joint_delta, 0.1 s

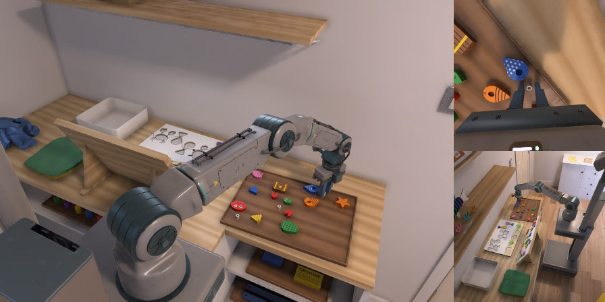R joints 19 79 -11 43 12 59 -85, 703 -275 27, 0 -1 -100, 84 -54 1, 21. Torso joints 612. Base. Camera -262 -325 861, 73 34 -59, 44 -90 2

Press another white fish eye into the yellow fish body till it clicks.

R499502499497501502506479 B500500500
